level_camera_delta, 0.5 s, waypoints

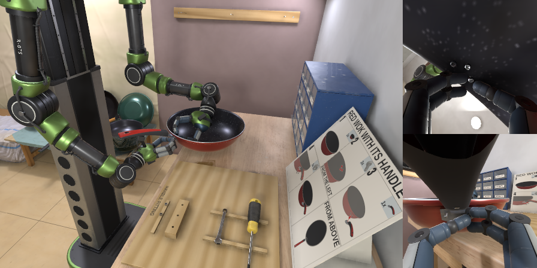R -93 498 839, 88 -29 38, 38 -8 -92, 0, tips 0 -7 130, 12 8 131, -12 2 128. L -86 484 840, -79 34 -52, 61 58 -55, 8, tips 0 13 130, 12 -12 131, -12 -12 131. Base. Camera 1439, 1 49 87, 100 -2 0

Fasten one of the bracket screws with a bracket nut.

R500500500500500500500t500506495i500490494m500499499 L504505498591449555500t500500500i500500500m500500499 B500500500
